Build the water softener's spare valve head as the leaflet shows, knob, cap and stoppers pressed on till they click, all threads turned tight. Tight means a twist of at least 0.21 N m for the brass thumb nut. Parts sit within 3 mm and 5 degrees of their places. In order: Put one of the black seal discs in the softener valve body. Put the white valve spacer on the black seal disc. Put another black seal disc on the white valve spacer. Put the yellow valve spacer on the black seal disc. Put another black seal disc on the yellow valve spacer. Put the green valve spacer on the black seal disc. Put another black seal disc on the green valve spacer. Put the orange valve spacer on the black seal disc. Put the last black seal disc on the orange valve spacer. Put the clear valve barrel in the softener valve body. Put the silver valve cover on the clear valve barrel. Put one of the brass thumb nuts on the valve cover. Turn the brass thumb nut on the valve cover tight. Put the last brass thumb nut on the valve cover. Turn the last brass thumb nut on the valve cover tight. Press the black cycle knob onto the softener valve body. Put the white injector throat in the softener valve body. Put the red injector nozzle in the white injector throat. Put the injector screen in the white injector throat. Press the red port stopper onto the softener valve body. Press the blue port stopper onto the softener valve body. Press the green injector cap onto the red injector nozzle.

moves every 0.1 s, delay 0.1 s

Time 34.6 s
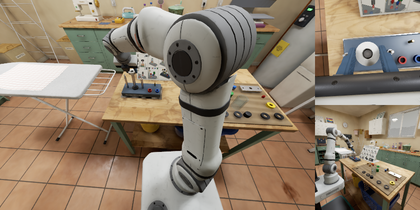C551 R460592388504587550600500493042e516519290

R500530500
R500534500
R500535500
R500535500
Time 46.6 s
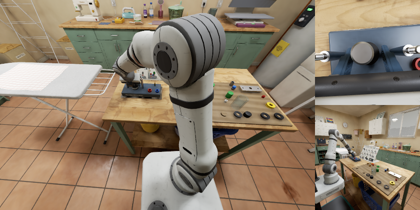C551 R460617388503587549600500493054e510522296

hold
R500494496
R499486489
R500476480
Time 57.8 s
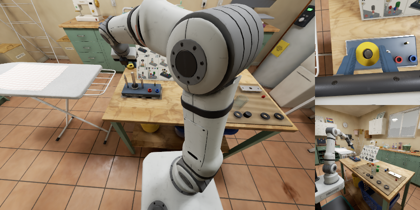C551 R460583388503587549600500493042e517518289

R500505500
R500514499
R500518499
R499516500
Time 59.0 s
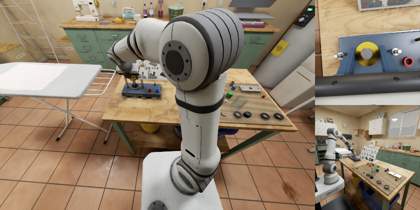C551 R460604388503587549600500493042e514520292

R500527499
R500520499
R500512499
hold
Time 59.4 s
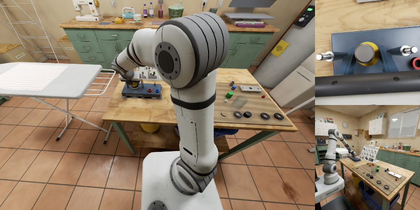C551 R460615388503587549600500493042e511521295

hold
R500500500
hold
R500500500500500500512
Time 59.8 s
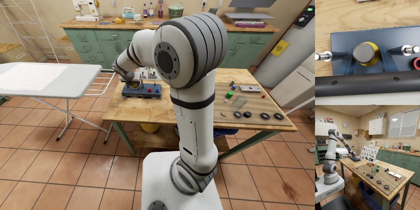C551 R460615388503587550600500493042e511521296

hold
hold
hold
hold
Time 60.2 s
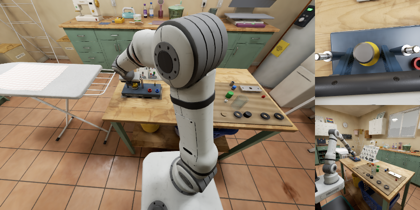C551 R460615388503587550600500493053e511521296

hold
R500495496
R499486489
R499475480
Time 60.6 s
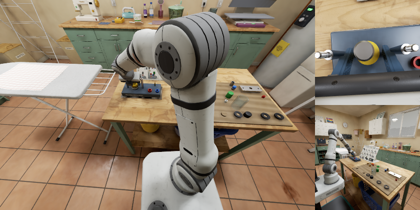C551 R460614387503587550600500493054e511521295

R501468473
R513471471500502500500
R531482475499506500500
R545492481499509500500
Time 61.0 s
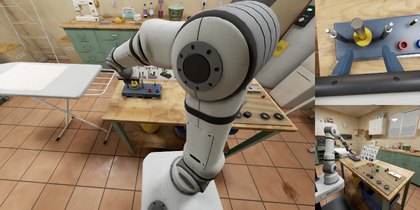C551 R464602376504587550600500491054e518517285

R552499485500509500500
R555502486500510500500
R555503487500511499500
R555504487499512499500
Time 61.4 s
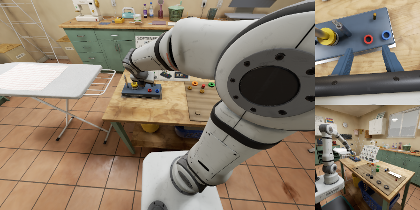C551 R486602369511587549597501477054e529515274

R555504487499512500500
R556503487500511500500
R555503487500511499500
R555503486500511499500
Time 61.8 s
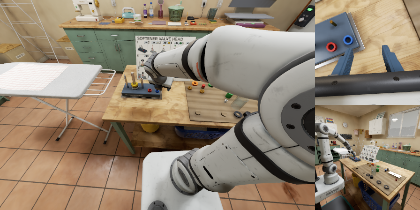C551 R510603364518587546592501461054e537514263

R555503487500511499500
R556502487500511499500
R555503487500511499500
R555503486500511499500
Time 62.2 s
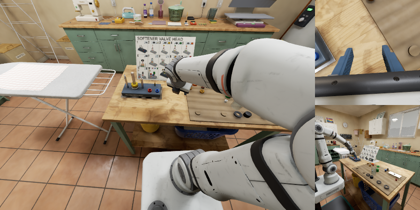C551 R533605358526587542585501447054e538515252

R556503486500510499500
R555503487499510499500
R541502490499508499500
R519501496
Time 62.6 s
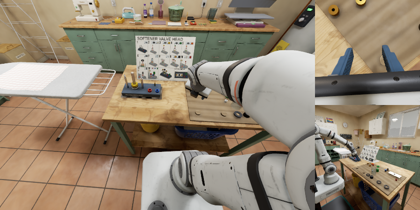C551 R554606353531587538577500436054e534516246

hold
hold
hold
R500499500
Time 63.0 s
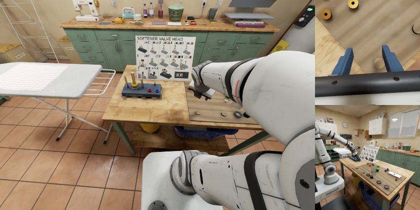C551 R558606351533587537575500434054e533516246

R503499505
R508500513
R519502512500503500500
R534502501501507500500
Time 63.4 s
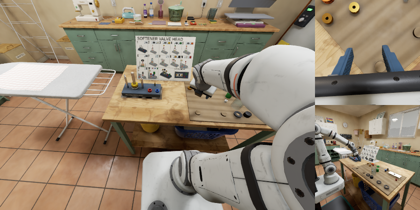C551 R561606355533587537575500434054e532516249

R544502489501509500500
R548502483500510500500
R549502481500510500500
R549502481500510500500
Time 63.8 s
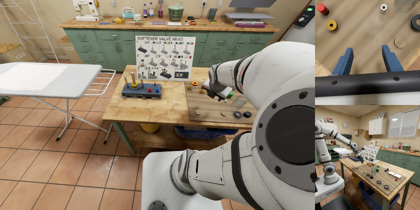C551 R579607351537587533565501424054e530515253

R549503480500510499500
R549503481500510499500
R548502481500509499500
R546502482499509499500
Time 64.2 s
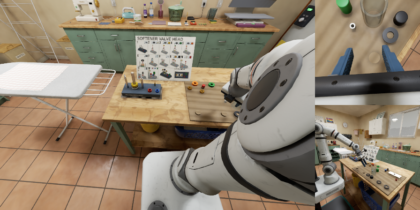C551 R600609343541587527554501416054e529515259

R539502484499509499500
R529502488500507499500
R518501492500504499500
hold
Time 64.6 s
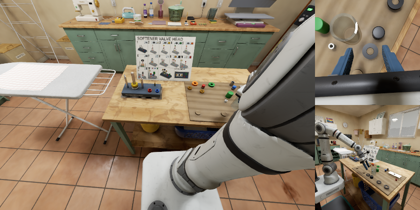C551 R615610337544587523544501410054e532514265

hold
R500500500
hold
R500506500
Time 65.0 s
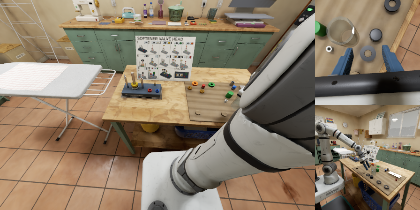C551 R616610337545587522544500410054e533514266

R500516501
R500527502
R500534502
R500533501
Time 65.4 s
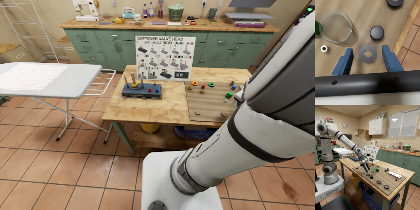C551 R616618337545587522544500410054e536514269

R500528501
R499518501
R499507500
R499501500500500501500
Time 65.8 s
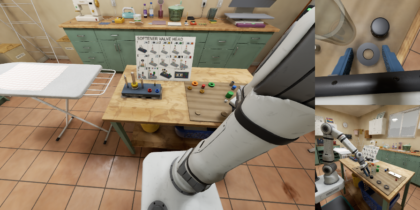C551 R616628337545587522544500410054e542515275

R500500500
R501500500500500500500
R500500500500500500460
R500500500500500500460
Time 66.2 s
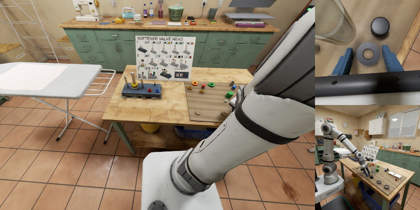C551 R616628337544587522544500410054e542515275

R500500500500500500460
R500499500500500500460
R500499500500500500490
R500500500500500500490
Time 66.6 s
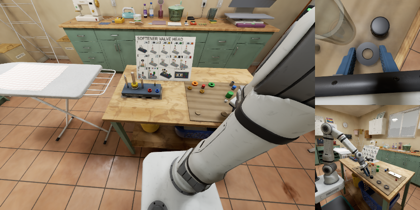C551 R616628337544587522544500410043e542515275

R500494500500500500490
R499483501
R489476506500498500500
R473477514500494500500
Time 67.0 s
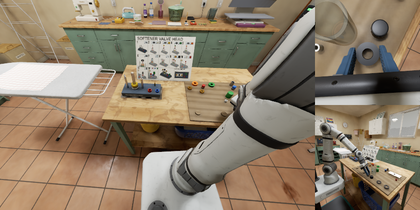C551 R615624338544587522544500410043e540515273

R460481520500492500500
R454485522500491500500
R452488522500491500500
R451489521500490501500
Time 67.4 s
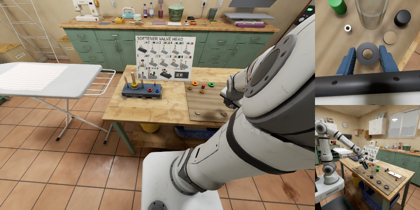C551 R598616346542587527554500416043e533514265

R450489521500489501500
R449489520500489501500
R449489519500490501500
R449489519500490501500
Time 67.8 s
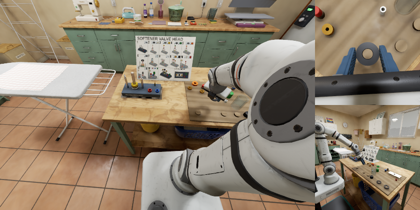C551 R577611354538587532566499425043e531515258

R449489519501490501500
R449489519501490501500
R449488519500490501500
R449489518500491501500
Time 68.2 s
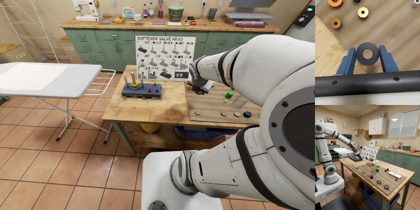C551 R555606362532587538576500435043e534515256

R448489518500491501500
R448489517500490501500
R448489517500490500500
R448489516500490500500
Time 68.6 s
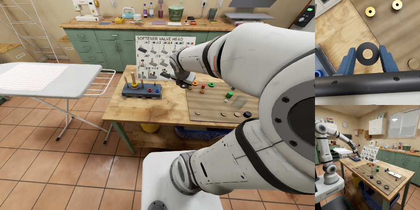C551 R533601369527587542585500447043e536514260

R448488516500490501500
R448488516500490501500
R448489516500490501500
R448489516500490501500
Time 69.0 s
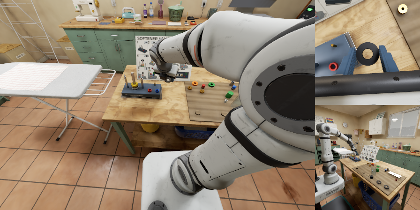C551 R511595376521587545591500459043e534514268

R448488515500489500500
R447488514500488500500
R448489514500488501500
R448488514500490501500
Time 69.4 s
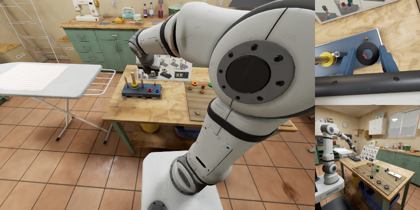C551 R489590382513587548597499475043e529515277

R449488512500491501500
R450488511500491500500
R459489509501493500500
R470493506501495501500
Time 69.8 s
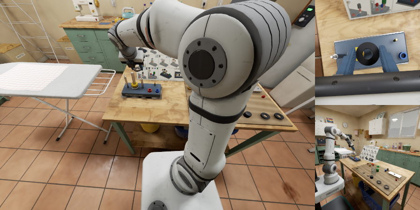C551 R470586386507587549599500487043e521517285

R482495504500496501500
R492497502
R497499501500499500500
hold
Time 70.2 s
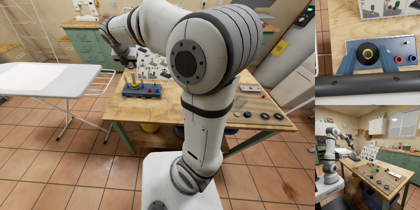C551 R460583388504587549600500493043e517518289

hold
hold
R500510499
R500519499
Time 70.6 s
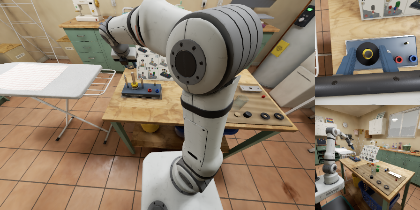C551 R460584388503587549600500493043e517518289

R500520500
R500515500
R500513500
R500514500
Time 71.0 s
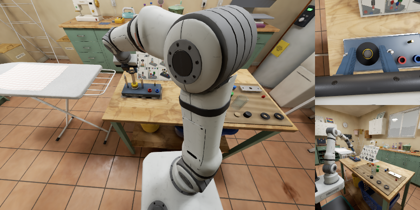C551 R460591388504587549600500493043e516519290

R500521500
R500528500
R500533500
R500533500
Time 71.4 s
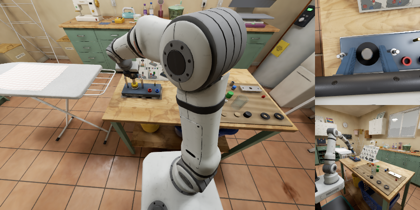C551 R460602388504587549600500493043e514519292

R500527500
R500519499
R500510499
R500504500
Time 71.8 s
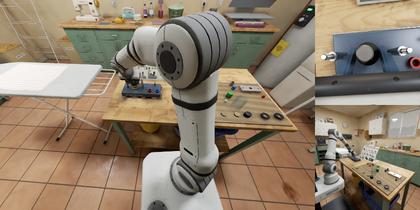C551 R460612388504587550600500493043e512521295

hold
hold
R500501500500500500511
R500500500500500500500
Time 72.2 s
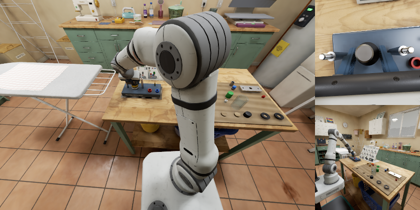C551 R460613388504587549600500493043e511521295

hold
hold
hold
hold
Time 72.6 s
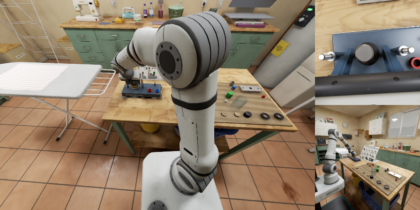C551 R460613388504587549600500493054e511521295

R500495496
R499486489
R499476481
R500469474
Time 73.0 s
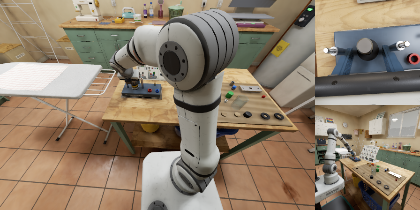C551 R460610386503587549600500493054e513520293

R512472474500502500500
R531483480500506500500
R546495489500509500500
R552503497499509500500
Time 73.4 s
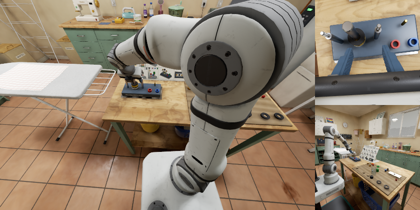C551 R469599376506587550599501487054e521516282

R554506503499510499500
R554507507500511499500
R553507509500511500500
R554506511500511500500
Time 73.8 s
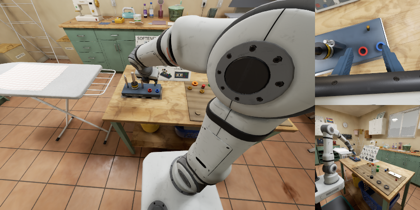C551 R492602377513587548596500472054e528515277

R554507513500511499500
R553507514500510499500
R553507513500510499500
R553506513500510499500
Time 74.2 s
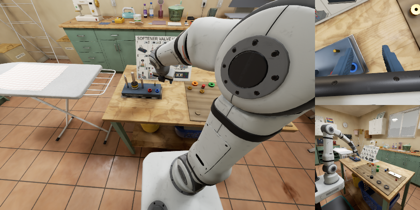C551 R515605382520587545591500458054e531515277

R552506514500510499500
R552507515501510499500
R553507514501510500500
R553507514500510500500
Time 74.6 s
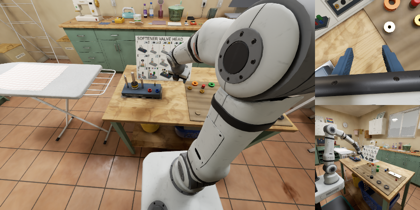C551 R537608388527587541583500445054e532515281

R553506515500510499500
R552507515500510499500
R552507514500510499500
R553506514500511499500
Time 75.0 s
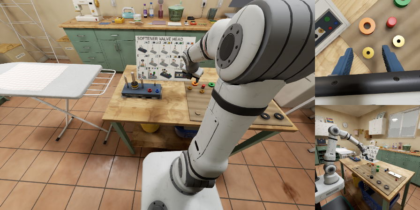C551 R559611394533587537574500433054e535517289

R553506513501511499500
R553507513501510499500
R552507512500509500500
R550507512500508500500
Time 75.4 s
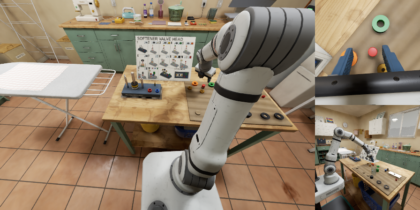C551 R582614400538587531563500423054e541520299

R543505509500507499500
R533504507500506499500
R520502504500504499500
R509501502
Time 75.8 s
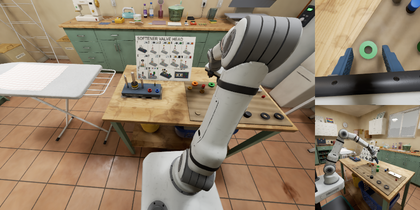C551 R598616403541587527555500417054e548524308

hold
hold
R499508501
R499516501
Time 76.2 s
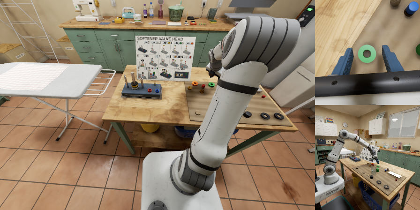C551 R600616403542587527555500416054e549524309

R499523502
R500525502
R500523501
R500517500
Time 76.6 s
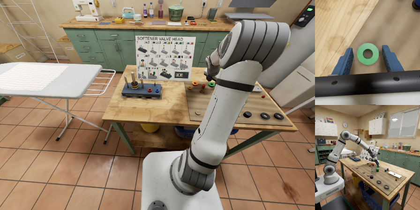C551 R599626404542587527555499416054e550527313

R500508500
hold
hold
R500500500500500500460
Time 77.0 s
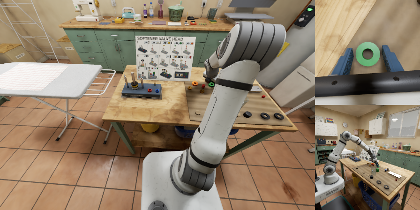C551 R599629404542587527555500416054e551528315

R500500500500500500460
R500500500500500500460
R500500500500500500460
R500500499500500500490
